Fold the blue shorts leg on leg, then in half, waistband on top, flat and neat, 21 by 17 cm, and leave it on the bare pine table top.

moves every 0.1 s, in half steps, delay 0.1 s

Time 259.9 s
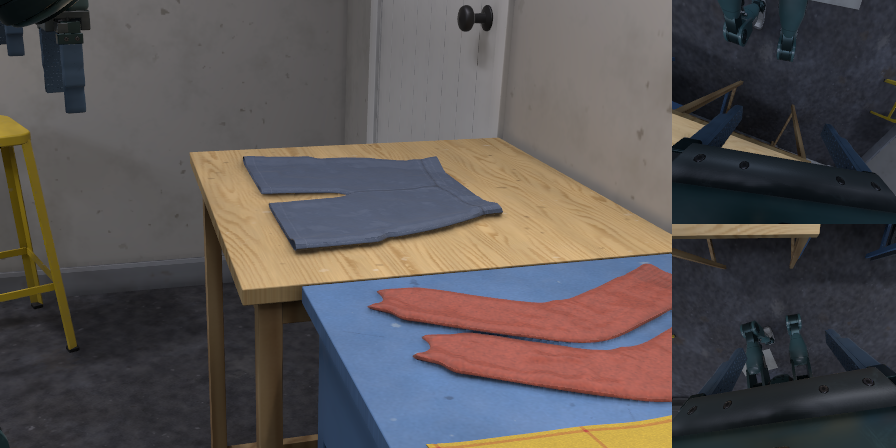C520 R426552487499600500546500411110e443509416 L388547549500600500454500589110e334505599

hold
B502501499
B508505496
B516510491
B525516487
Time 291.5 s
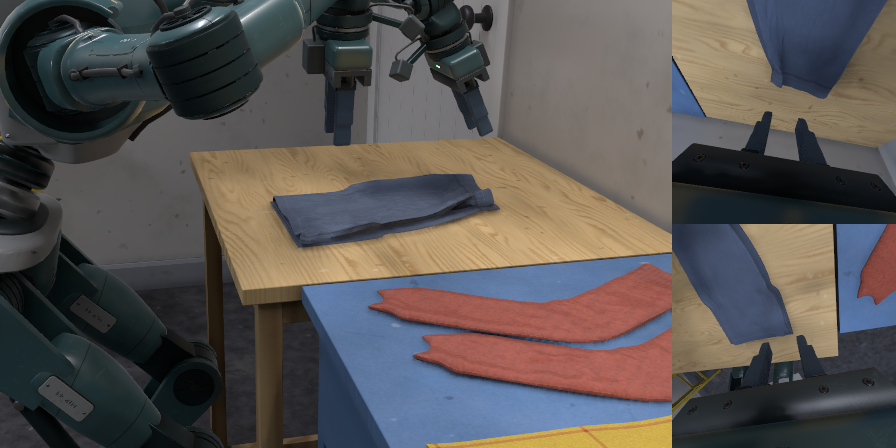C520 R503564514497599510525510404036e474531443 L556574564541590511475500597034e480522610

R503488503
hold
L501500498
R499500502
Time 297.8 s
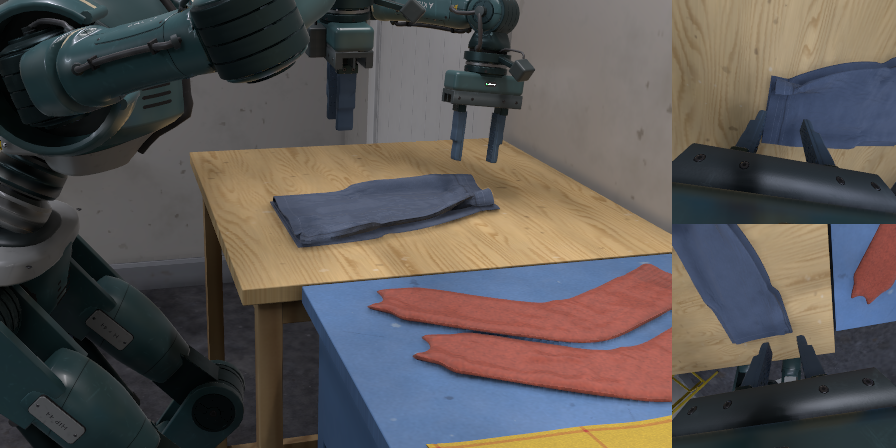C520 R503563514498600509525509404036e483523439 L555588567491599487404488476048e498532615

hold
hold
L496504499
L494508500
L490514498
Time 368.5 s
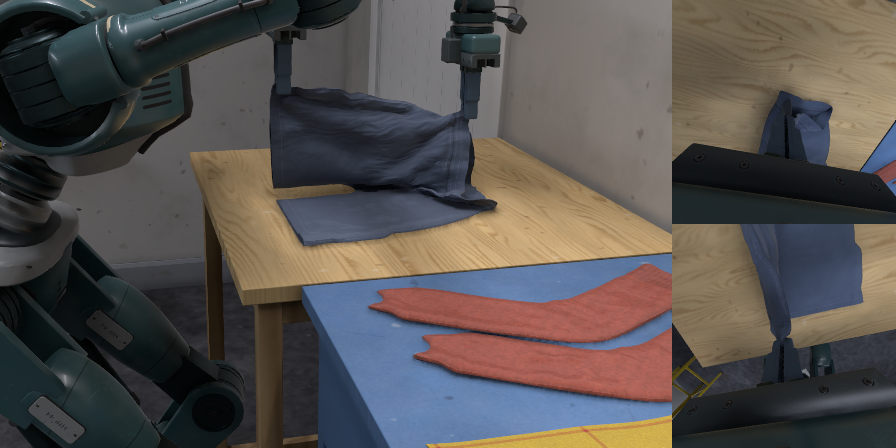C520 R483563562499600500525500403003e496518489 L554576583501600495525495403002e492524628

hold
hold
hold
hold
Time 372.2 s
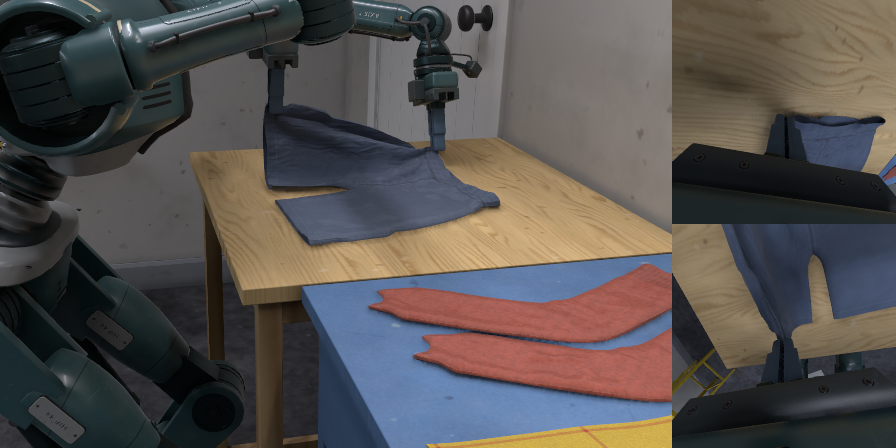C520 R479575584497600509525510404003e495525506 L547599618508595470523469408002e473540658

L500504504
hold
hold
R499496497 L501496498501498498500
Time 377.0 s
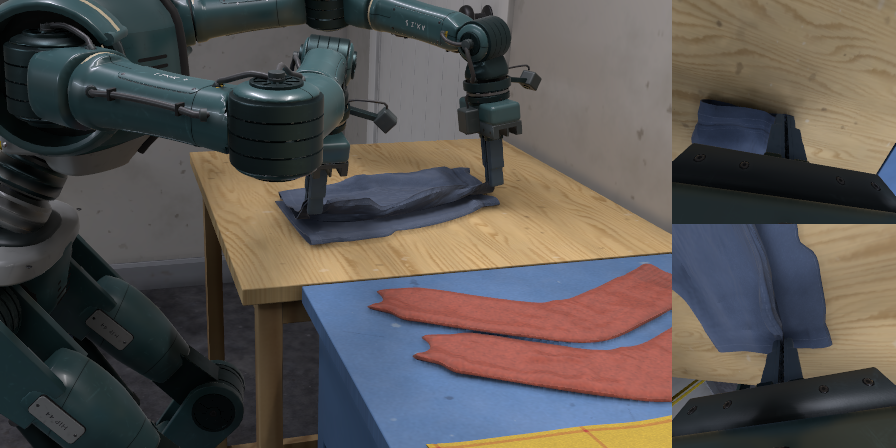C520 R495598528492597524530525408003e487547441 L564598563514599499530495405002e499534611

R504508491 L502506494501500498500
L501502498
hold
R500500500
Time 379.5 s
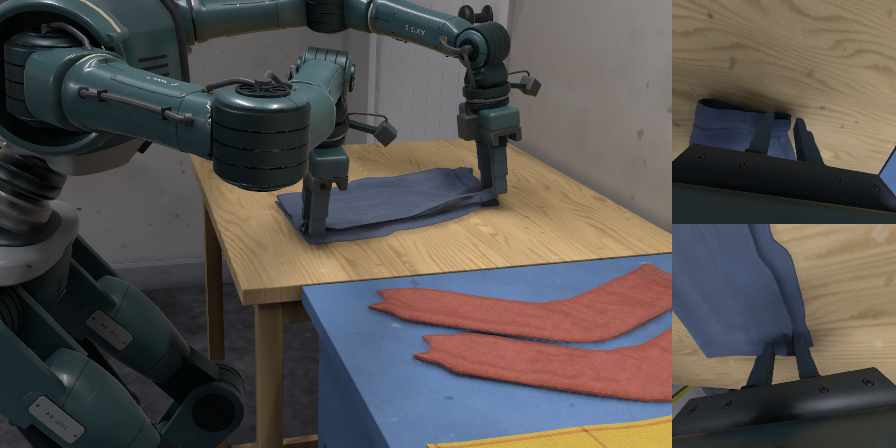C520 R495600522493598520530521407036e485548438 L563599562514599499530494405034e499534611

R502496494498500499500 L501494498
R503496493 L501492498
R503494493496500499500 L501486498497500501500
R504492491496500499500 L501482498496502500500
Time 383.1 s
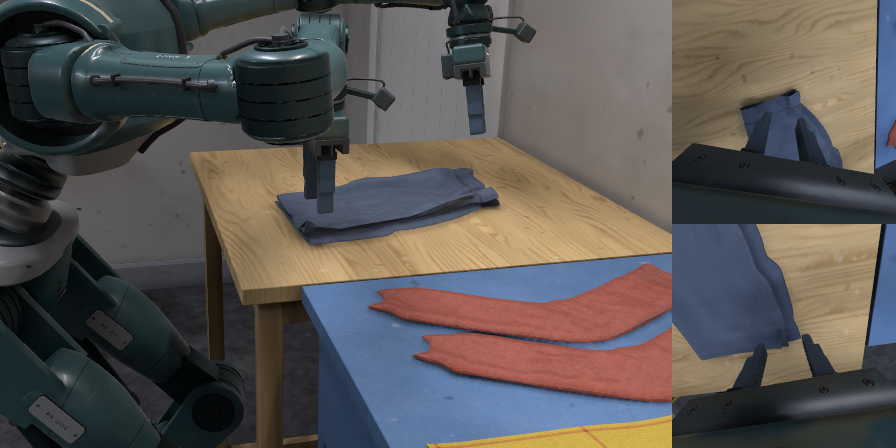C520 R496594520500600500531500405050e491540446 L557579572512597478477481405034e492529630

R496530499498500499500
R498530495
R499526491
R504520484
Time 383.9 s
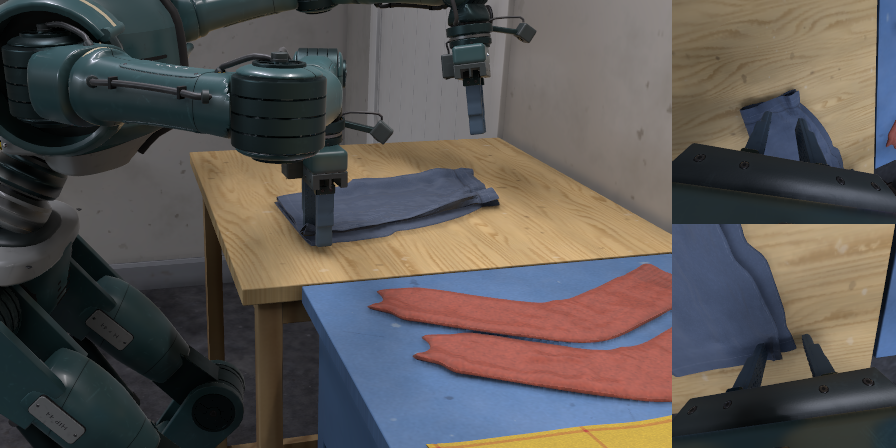C520 R497602515500600500531500405050e487543441 L557579572512597478477481405034e492529630

R509500471
R509500471
R511500472
R510498474
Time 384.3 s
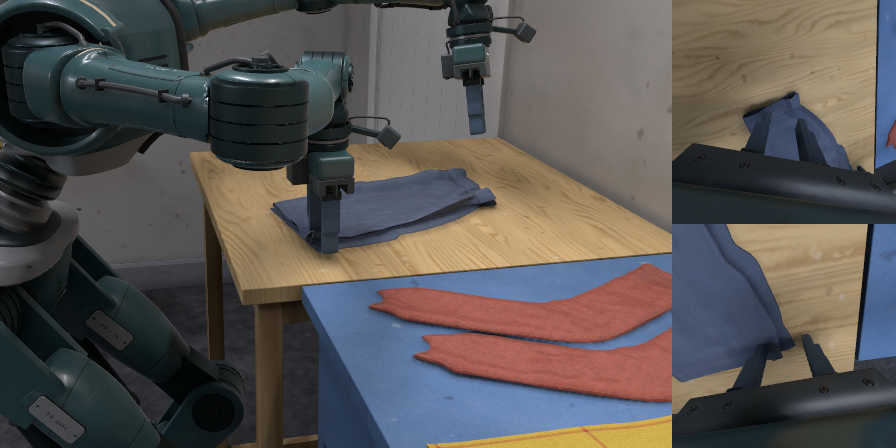C520 R499602509500600500531500405050e483543435 L557579572512597478477481405034e492529630

R509492476
R509482482
R509476488
R508472497
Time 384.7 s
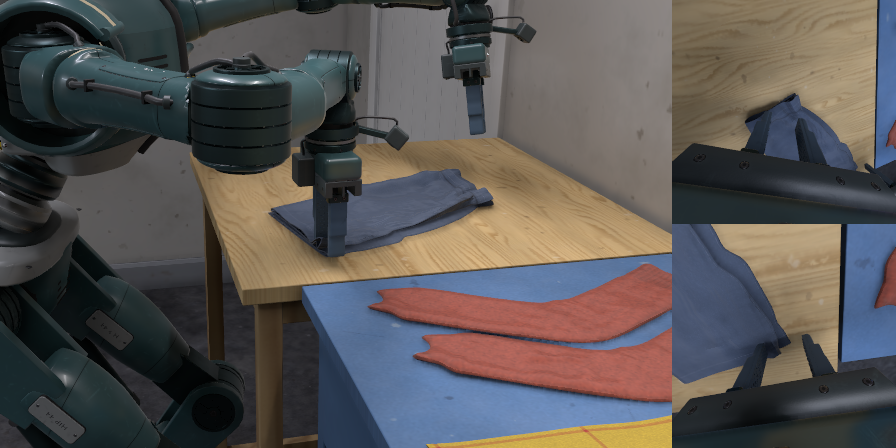C520 R501600505500600500531500405050e481542432 L557579572512597478477481405034e492529630

R509472504
R510472508
R509474510
R509476514
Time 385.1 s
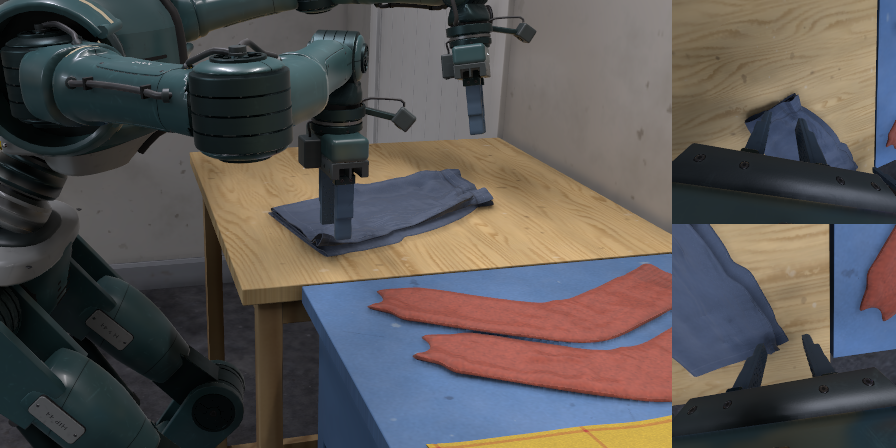C520 R503594505500600500531499405050e482539434 L557579572512597478477481405034e492529630

R509476516
R511478517
R509480521
R509480521
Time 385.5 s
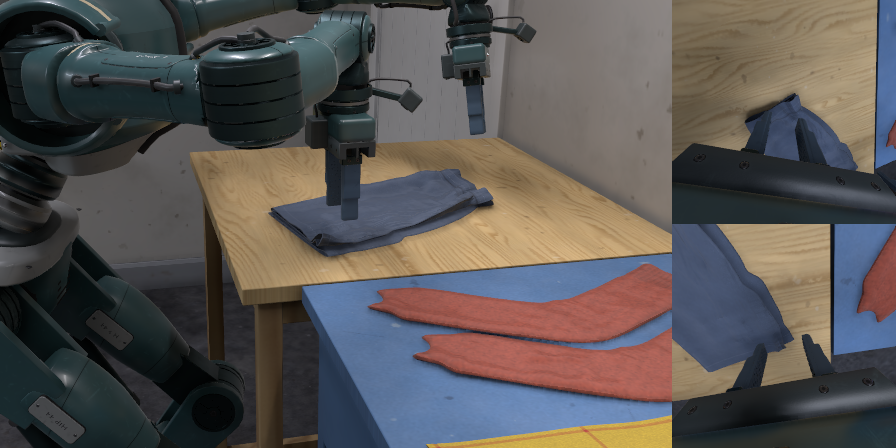C520 R505589509500600499531499405050e485537438 L557579572512597478477481405034e492529630

R507482522
R507484520
R505488519
R504492512
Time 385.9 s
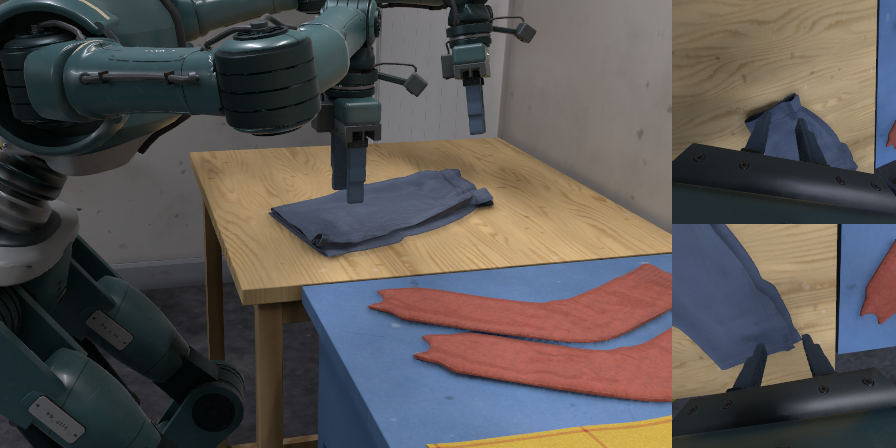C520 R506586513500600499531499405050e487536441 L557579572512597478477481405034e492529630

R503494508
hold
hold
hold
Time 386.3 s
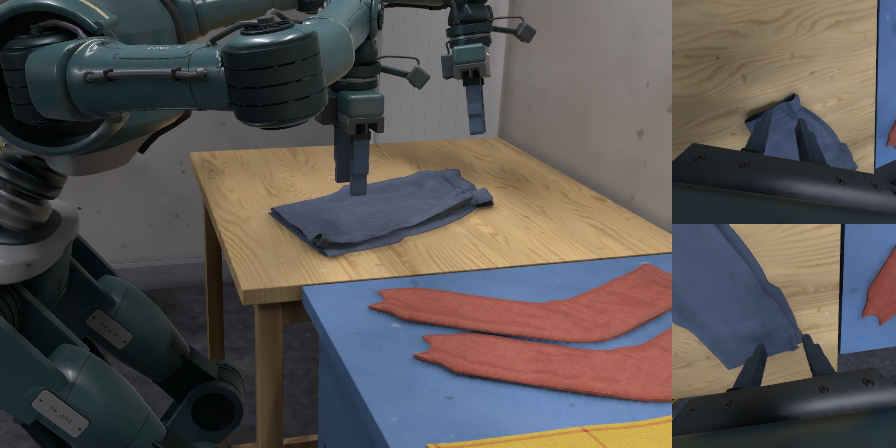C520 R507584515500600499531499405050e488535443 L557579572512597478477481405034e492529630

B500500505
B500500518
R499500502 L499500502 B500500535
B500500550
B500500560
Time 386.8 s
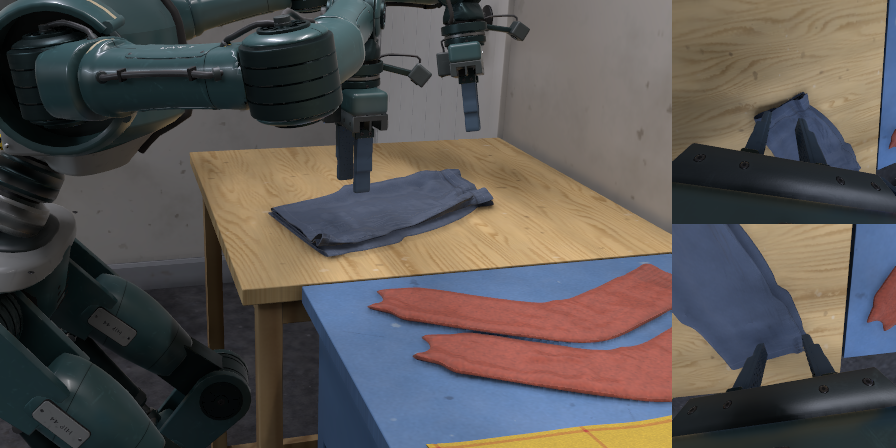C520 R508584522500600500537499407050e497535451 L554579582513597479484481403034e483529638

B500500563
B500500558
B500500546
B500500530
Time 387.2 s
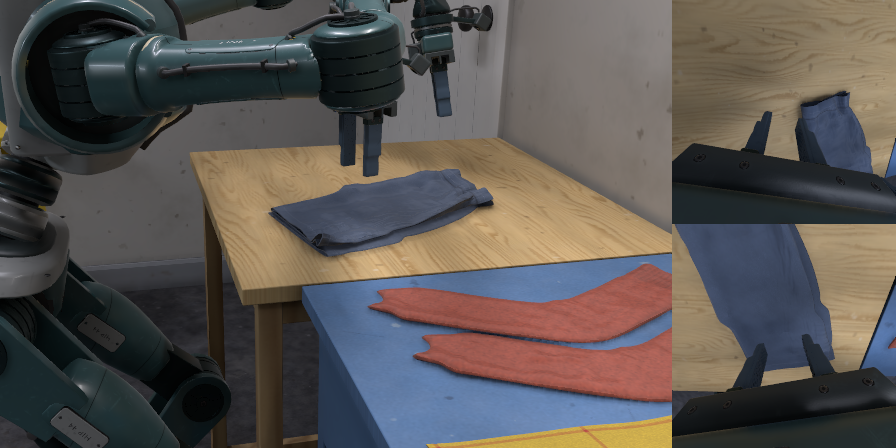C520 R510584539500600499553499415050e511535467 L545579607517597482501481402034e466529649

hold
hold
R500500500500500500508 L501500498500500500524 B500500500
R504500501499504502500 L501500498500502500500
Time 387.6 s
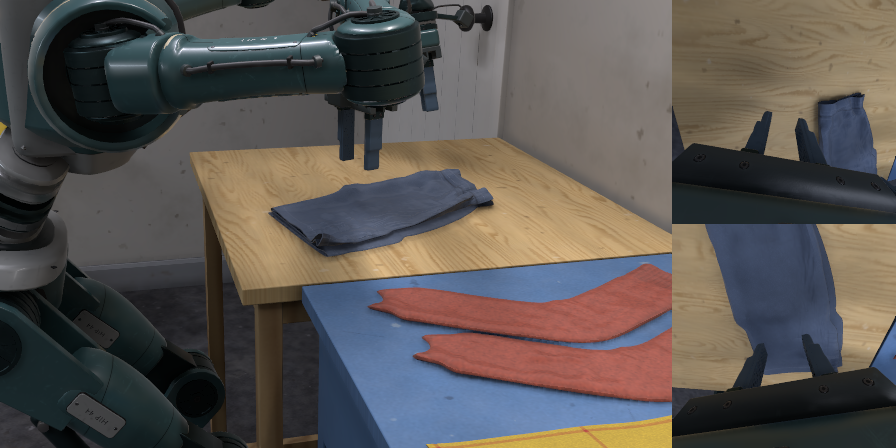C520 R510584543500600499556499417050e513535469 L542579611518597482505481402034e464529650

R507500503501508503500 L501502498499504497500
R511502504502516505500 L501504492500510496500
R517502506503522508500 L501504487500514496500
R522504510503528510500 L502504484498516495500
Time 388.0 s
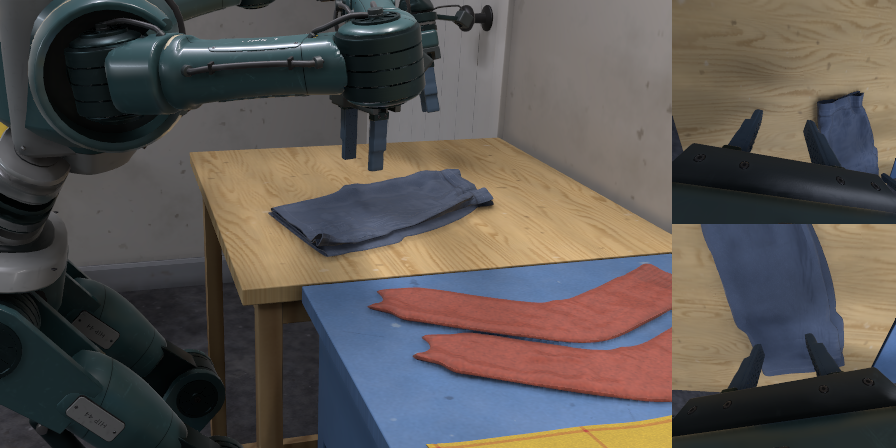C520 R512584544497600500549502413058e513536469 L542579611519596481499481402058e464530650

R524504509502532511500 L503504482498518493500
R524502509502534511500 L503506482499520491500
R525502512504534512500 L502506484498520493500
R525502512504534512500 L502506484497520492500
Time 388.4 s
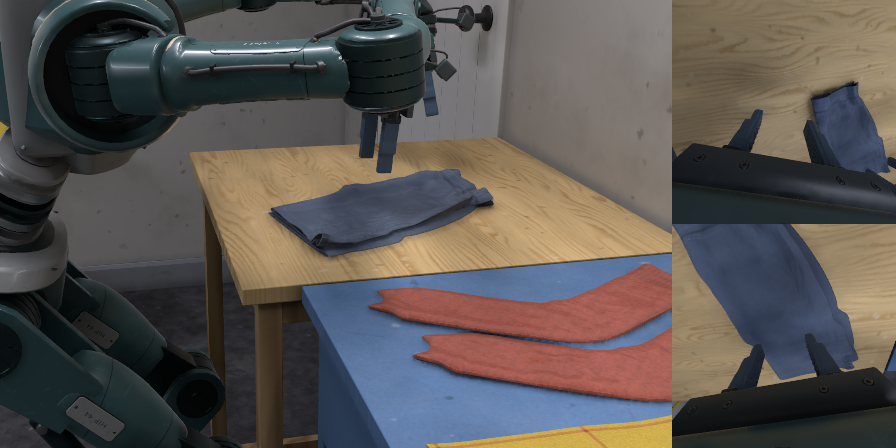C520 R517585546490599504527506404058e514537470 L543581607521595477485480403058e464531650

R525504512504532512500 L503506482497520492500
R527502513502532511500 L503504482498518493500
R527502513502534511500 L503504480498518493500
R525502512505534510500 L503506482498520493500
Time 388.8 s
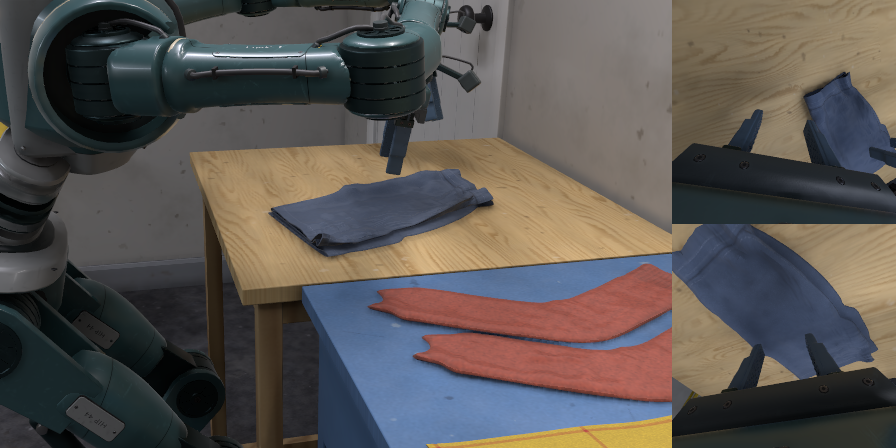C520 R523585549482598509502510400058e514539472 L544582603523593472470480407058e464533650

R526502510505534510500 L501506481498520493500
R528502511502534511500 L501504481497518490500
R527502513502532511500 L503506482497518490500
R527502514505532510500 L502506484498520493500
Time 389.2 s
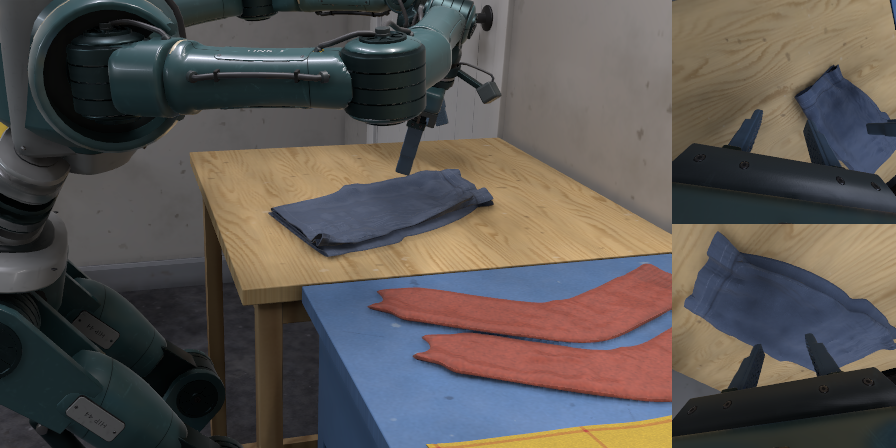C520 R529586551477596517475511404058e515541473 L544583599524591468456481412058e464536650

R525502512505532510500e500500500 L503504482498520493500
R526502510502532511500 L503504482498518493500
R527502513502534511500 L500506483498518493500
R529504513504534512500 L500508483498520493500
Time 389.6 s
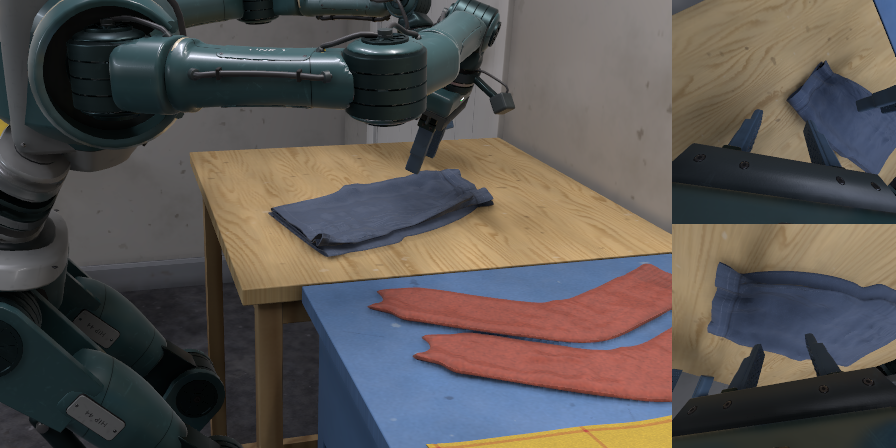C520 R535586554474593525452510413058e515541474 L544584595524590463443482420058e465537650

R529502513505532510500 L503504482497520492500
R527502513503532510500 L503504482497520492500
R527502513502534511500 L501506481498518493500
R528502511504534512500 L501506481498518493500
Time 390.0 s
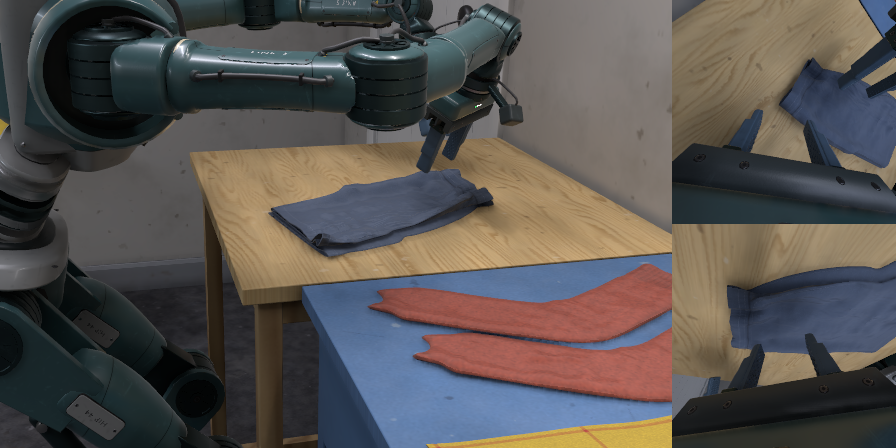C520 R541587557474591533431507428058e515543476 L545585591523588458431485430058e466540649

R530502511504534512500 L501504481498520493500
R529502513504534512500 L501506481498520493500
R529502513502532511500 L501506481498520493500
R530502511503532510500 L502506484497518492500
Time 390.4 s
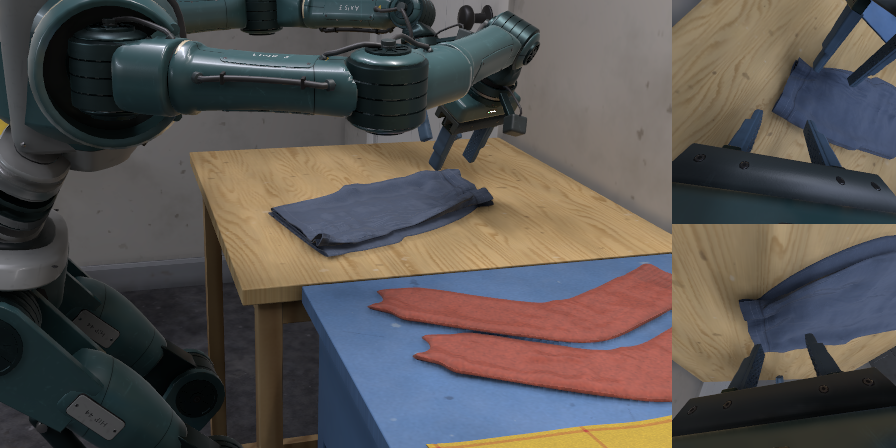C520 R547587559475587542415501447058e515544477 L545586587521586454420488441058e468542647

R530500511505532510500 L502504484497518492500
R526500510503530510500 L500504483498518493500
R522502509503526510500 L499504485500516494500
R516502508502518505500 L499504491500510496500
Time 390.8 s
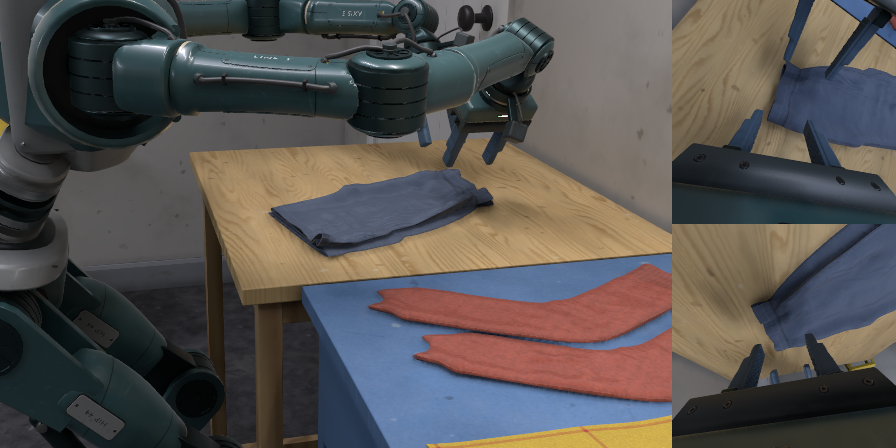C520 R553587562479585549405495468058e516545479 L545587584519584450413492452058e469544646

R511500504501512503500 L500502496499506497500
L501500498
R502500501
R500500500500500500500
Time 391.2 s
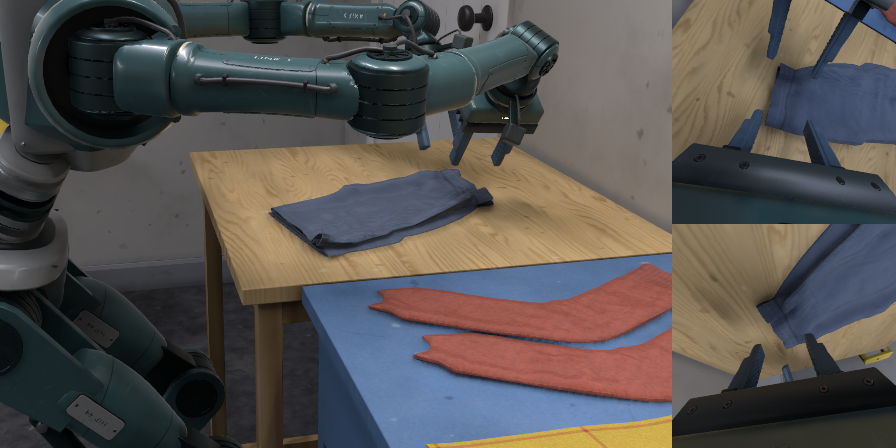C520 R555588562481584551403493475058e516546479 L545588583519584449411493456058e469545645

hold
R500500500
R500504500 L500504500
R500510500 L501510498
R499520497 L501520498
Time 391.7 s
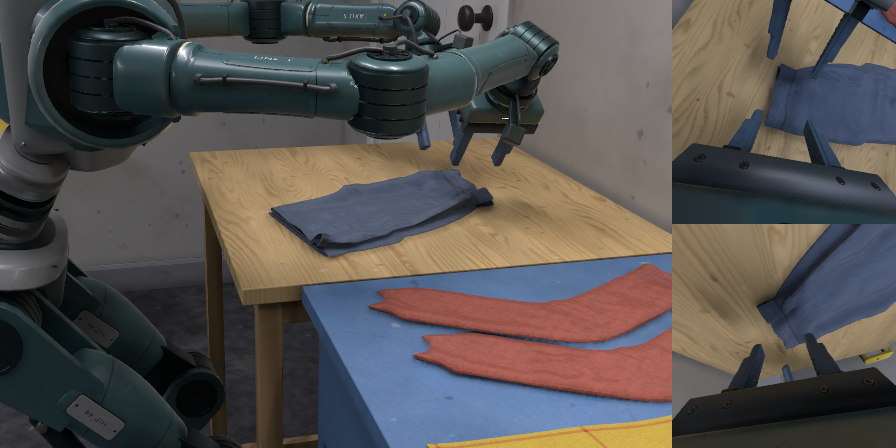C520 R555588563481584551403493475058e516546479 L545588583519584449411493456058e469545645

R500526496 L501526498
R498534495 L501534496
R498538495 L502538494
R498536495 L500536496
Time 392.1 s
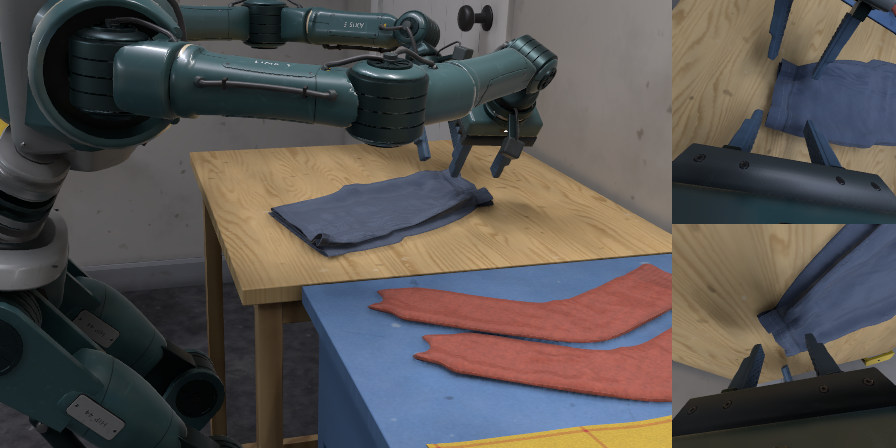C520 R555594562481584551403493475058e515549478 L546594582519584449411493456058e469549645

R498530495 L499528497
R500520496 L501520498
R501514498 L501514498
L501506498
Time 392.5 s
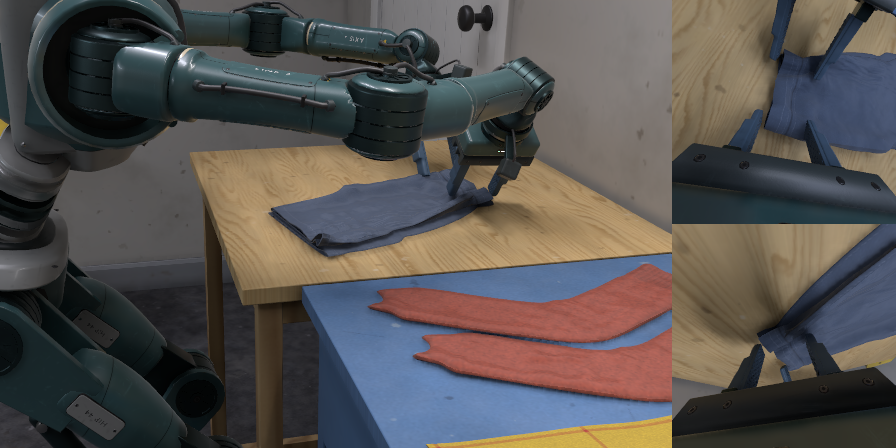C520 R554600561481584551403493475058e515552477 L546600581519584449411493456058e469551644

hold
hold
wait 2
R500502500 L500502500
R500504500 L500504500
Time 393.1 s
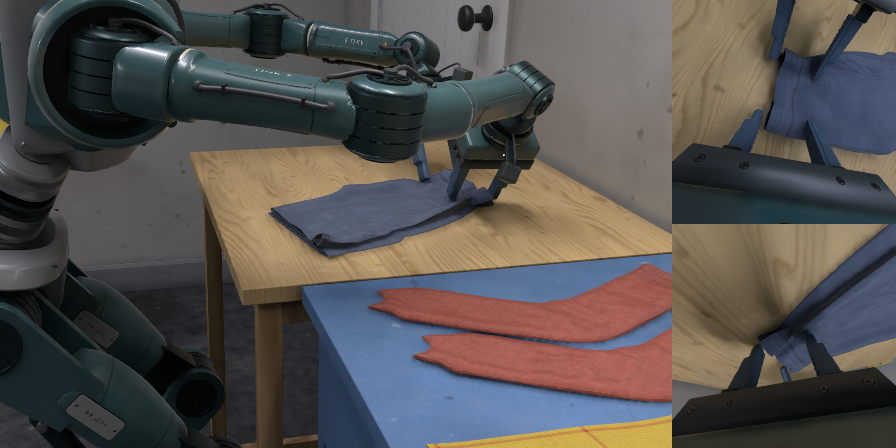C520 R555600561481584551403493475058e515552477 L546600581519584449411493456058e470551644

R500506500 L500506500
R500508500 L500506500
R498508499 L498508499
R498506499 L498508499
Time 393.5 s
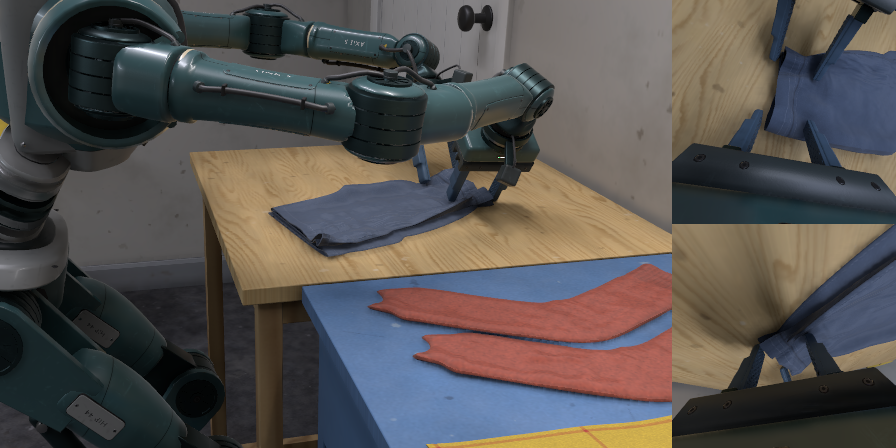C520 R554602561481584551403493475058e515552477 L546602581519584449411493456058e469552644

R500506500 L500506500
R500508500 L500506500
R500508500 L500508500
R500508500 L500508500
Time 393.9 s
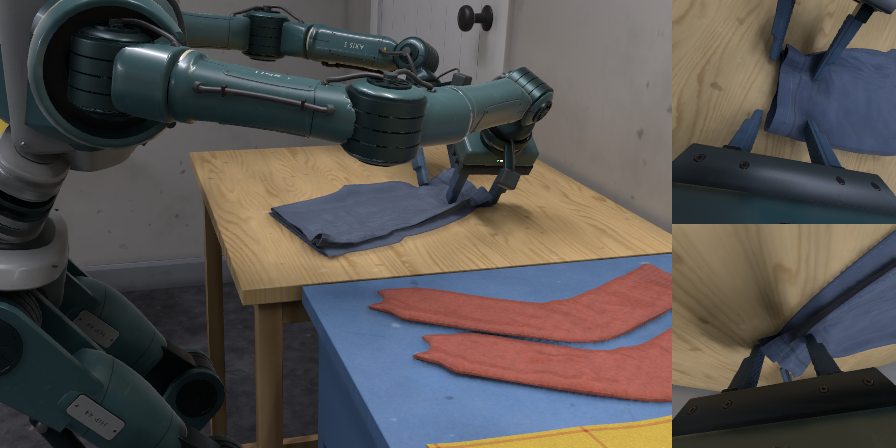C520 R554602561481584551403493475058e515553477 L545603581519584449411493456058e469552644

hold
L500508500
R498510499
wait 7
R498508499499500504492 L498508499499500502492
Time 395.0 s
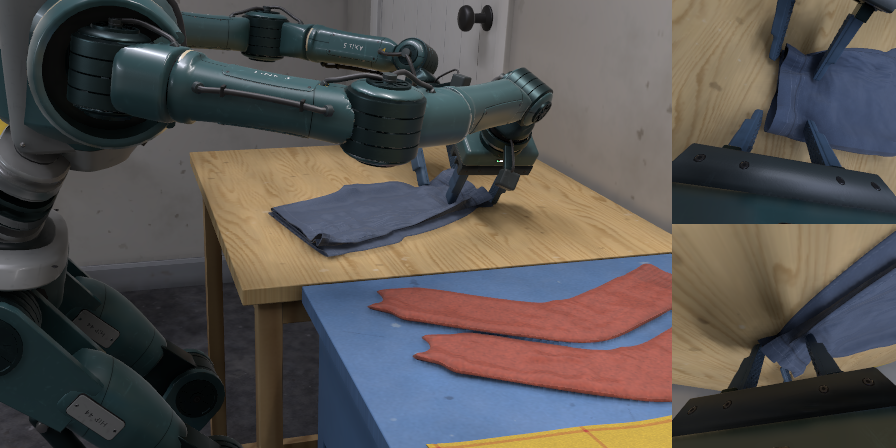C520 R554602561481584552403494475058e515553477 L545603581519583448411493456058e469553644

R494508498498498506500 L494508498
R491510496498498506500 L491508496500500504500
R486510497497498507492 L490508494500500506492
R486508497 L491508495
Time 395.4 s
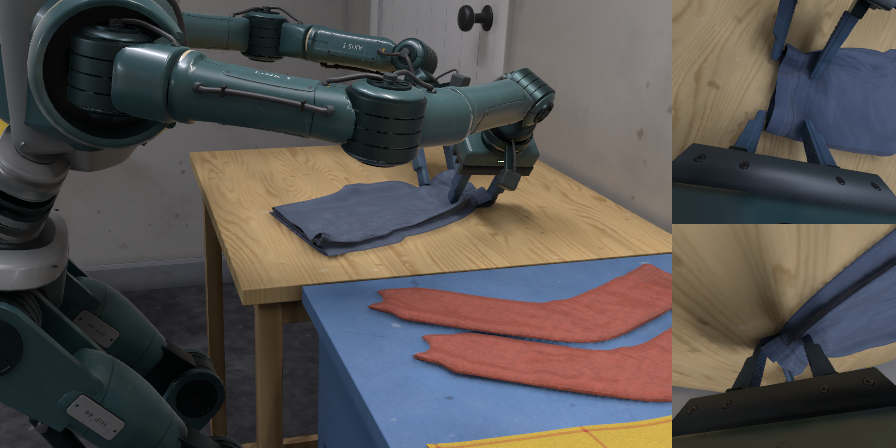C520 R554602560479583551404491475044e515553477 L544603581518583448411491455043e469553644

hold
R492510499497500503497
hold
R500500500500500500500 L500500500500500500500
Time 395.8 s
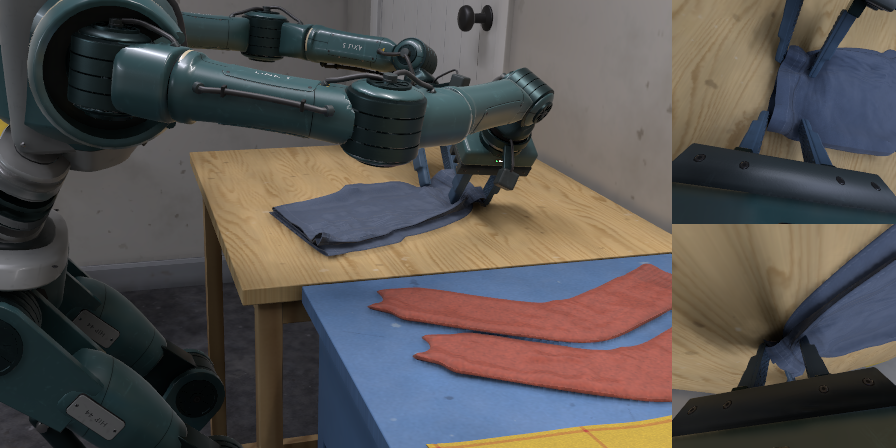C520 R553602560479584551404491475041e515553477 L544603581518583448411491455043e469553644

hold
hold
hold
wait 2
R500504500 L500504500
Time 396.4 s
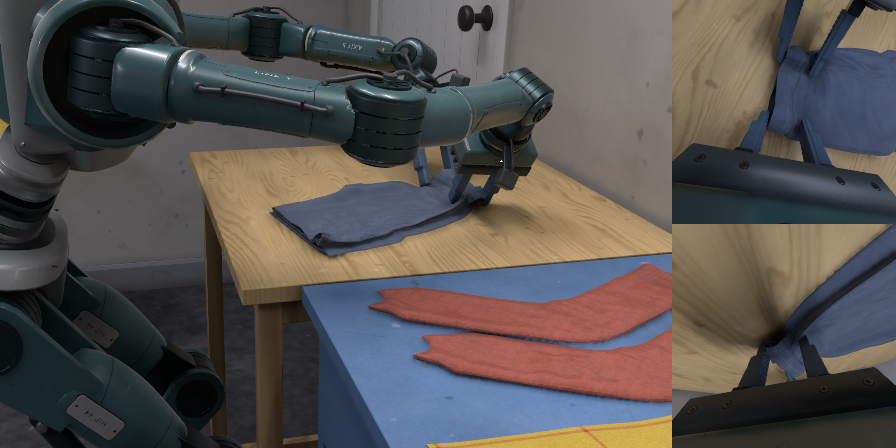C520 R553602560479583551404491475041e515553477 L544603581518583448411491455042e469553644

R500506500
R500508500 L500506500
hold
R500510500
L500508500
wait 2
R498510499499500504492 L498508499499500502492
R494510498497500507500 L494508498498500506500
R490510498496498511500 L491508495498502510500
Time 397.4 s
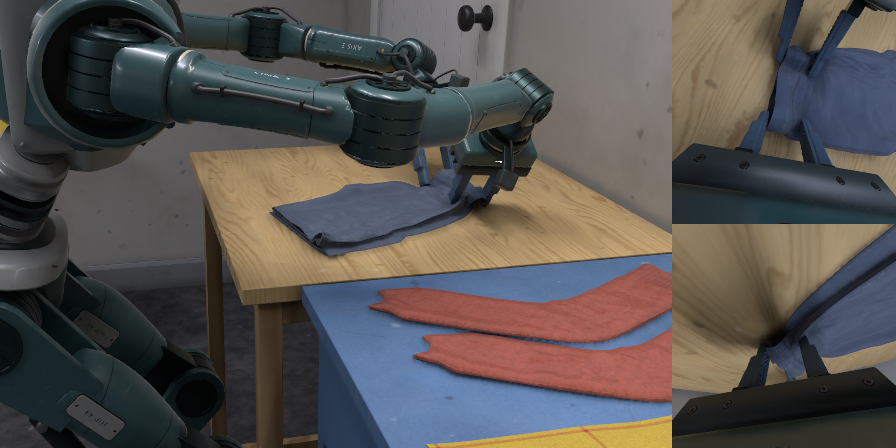C520 R553602560478583551404490476035e515553477 L544603581518583447411490455039e469553645

R484510496496498511492 L490508494498502512492
R484510498494498510500 L488508493498502512500
R488508498495498509497 L491508495497500507497
hold
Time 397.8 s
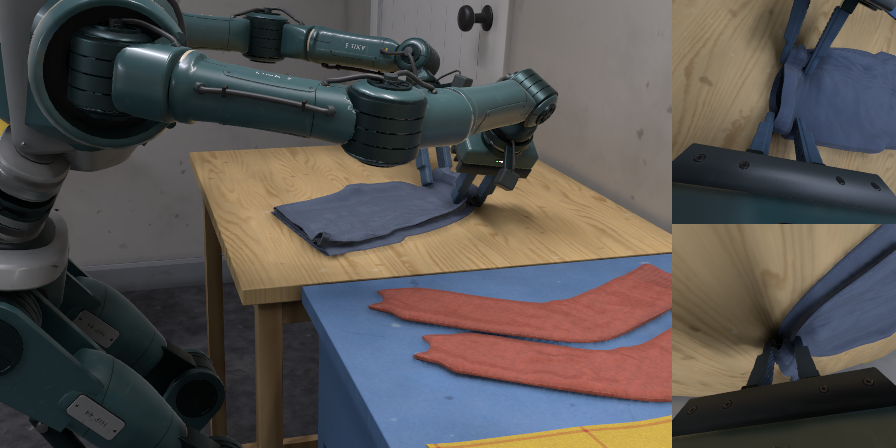C520 R552602560474583549404484476024e515553479 L543603580513583445412484456025e470553643

R492508499 L493508495499502504497
L493508495500502504500
hold
hold
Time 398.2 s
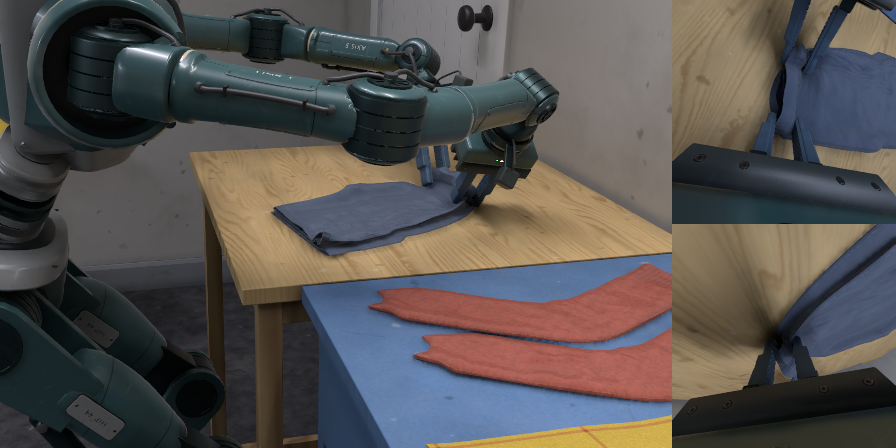C520 R552602560473583549404484475024e515553479 L543603580512583445412484456023e470553643

R500500500500500500500 L500500500500500500500
hold
hold
hold
hold
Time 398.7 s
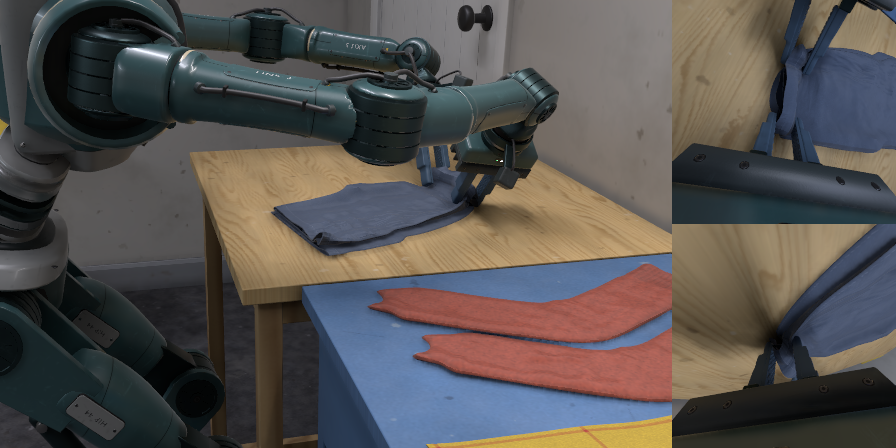C520 R552602560473583549404484476024e515553479 L543603580512583445412484456022e470553643

R500502500 L500502500
R500504500 L500504500
R500508500 L500506500
R498510499 L500508500
hold
L500510500500500500503
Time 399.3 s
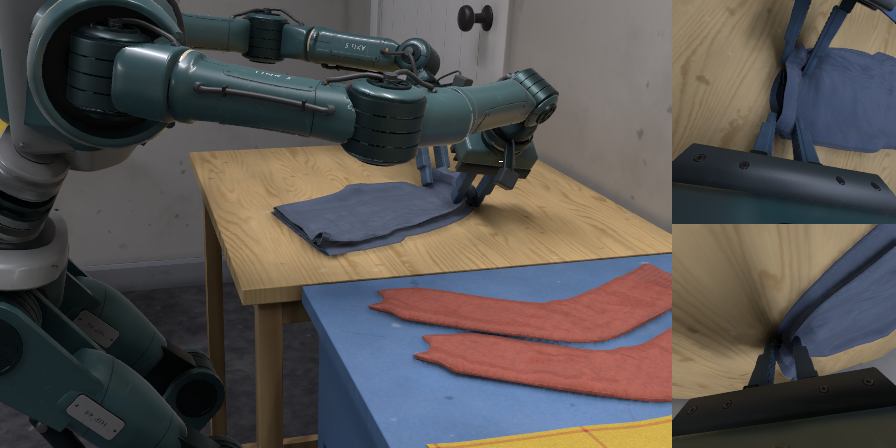C520 R552602560474583550404484476024e515553478 L543603580513583445412484456022e470553643

hold
L500510500
L502510501501500503497
hold
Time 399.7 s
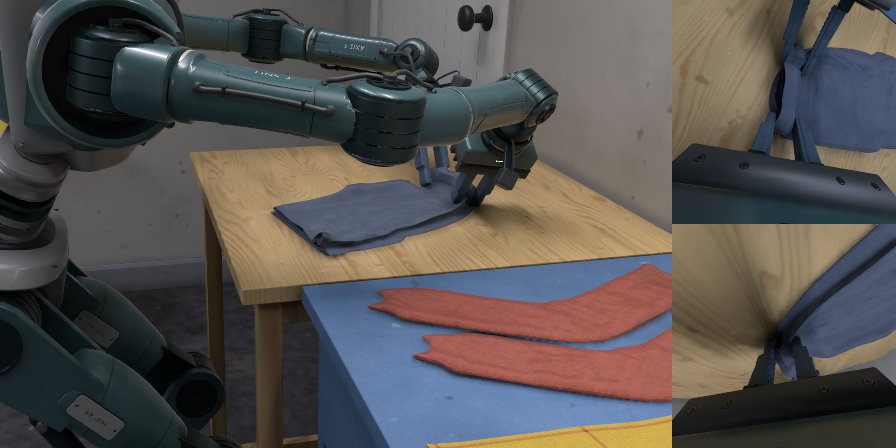C520 R552602560474583550404484476024e515553478 L543603580513582445412484456024e469553644

hold
hold
hold
R498510499499500504492 L498510499499500502492
R496510499 L496510499499500504500
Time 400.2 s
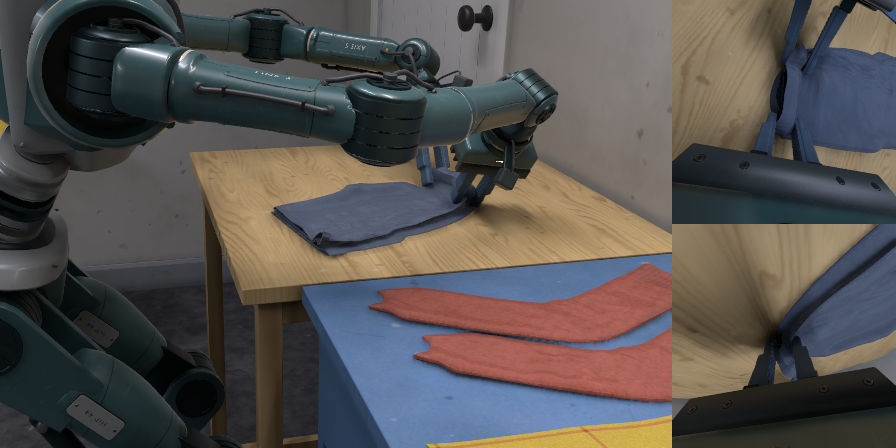C520 R552602560473583550404484476024e515553479 L543603580512582445412484456015e470554643

R493510497496498505500 L494508498500500504494
R490508498495498507493 L494508498500502504500
R492508499 L496510499499502504496
R496508499499500504496
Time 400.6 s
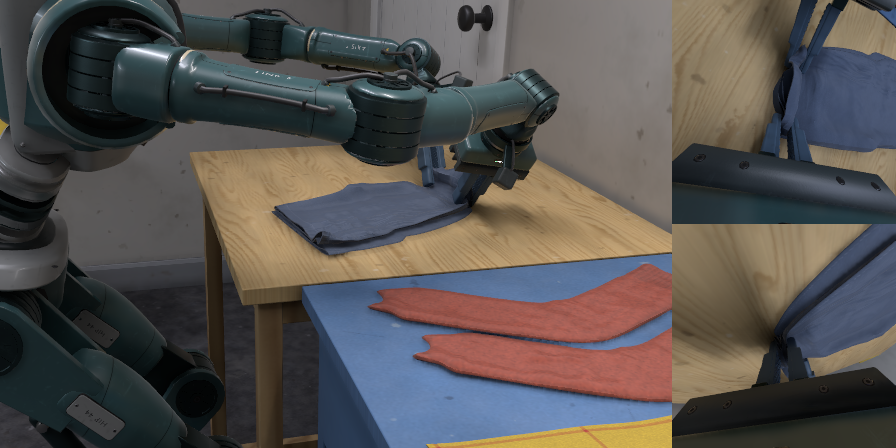C520 R551602559471582549405481475011e515553479 L542603579510582444412481457010e470554643

R498508499 L498508499
hold
L498508499502500501497
R498510499498500499497 L498508499502500501497
